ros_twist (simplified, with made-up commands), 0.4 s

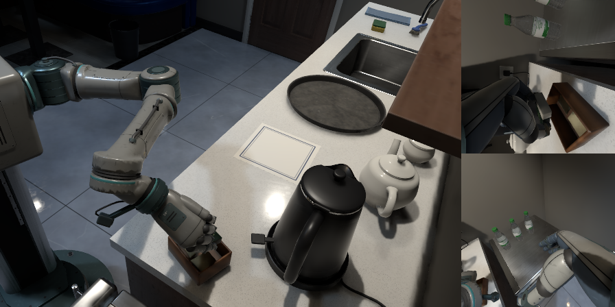R 498 -72 297, 33 58 -75, 70 -68 -21, 93, tips 15 -10 122, 21 103 119, 4 105 123, -13 105 119, -28 101 98. L 637 224 85, 4 65 -76, -100 7 1, 19, tips 15 -18 122, 16 -72 123, 7 -33 70, -8 -29 64, -17 -31 57. Camera 925 -83 673, -48 58 -65, 71 70 11

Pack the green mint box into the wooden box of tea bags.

right_twist: {linear: {x: 0.000, y: 0.000, z: 0.000}, angular: {x: 0.00, y: 0.00, z: 0.00}}
right_gripper: {position: 0.093}
right_thumb: {thumb_x: 0.000, thumb_y: 0.000, thumb_z: 0.000}
right_index: {index_x: 0.000, index_y: 0.000, index_z: 0.000}
right_middle: {middle_x: 0.000, middle_y: 0.000, middle_z: 0.000}
right_ring: {ring_x: 0.000, ring_y: 0.000, ring_z: 0.000}
right_little: {little_x: 0.000, little_y: 0.000, little_z: 0.000}
left_twist: {linear: {x: -0.012, y: 0.010, z: -0.076}, angular: {x: 0.04, y: 0.01, z: 0.02}}
left_gripper: {position: 0.004}
left_thumb: {thumb_x: 0.000, thumb_y: 0.000, thumb_z: 0.000}
left_index: {index_x: 0.000, index_y: 0.000, index_z: 0.000}
left_middle: {middle_x: 0.000, middle_y: 0.000, middle_z: 0.000}
left_ring: {ring_x: 0.000, ring_y: 0.000, ring_z: 0.000}
left_little: {little_x: 0.000, little_y: 0.000, little_z: 0.000}
